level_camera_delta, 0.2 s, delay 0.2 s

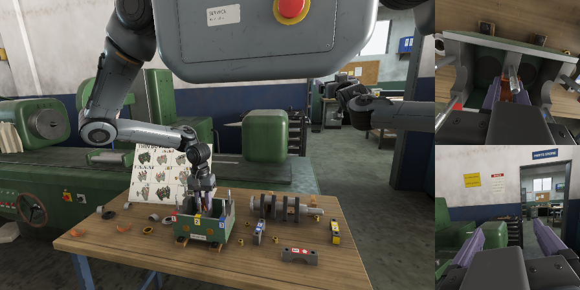R 432 31 889, 15 -21 97, 98 -11 -18, 94. L -76 455 765, 3 100 -1, 96 -3 -28, 26. Base. Camera 1370, -1 28 96, 100 5 0

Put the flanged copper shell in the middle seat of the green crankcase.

R500500500 L500509499501501504474 B500500500
